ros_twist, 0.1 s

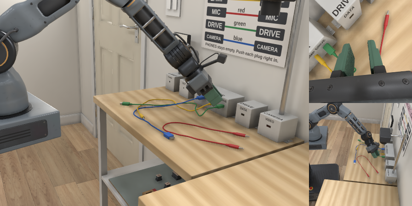R 622 -301 893, 44 -54 -72, -77 -64 0, 28. Base. Camera -178 -873 1207, 64 69 -33, 74 -67 3

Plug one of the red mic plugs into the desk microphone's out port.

twist: {linear: {x: -0.053, y: -0.118, z: -0.016}, angular: {x: -0.36, y: -0.21, z: -0.57}}
gripper: {position: 0.027}
cmd_vel: {linear: {x: 0.000, y: 0.000}, angular: {z: 0.00}}
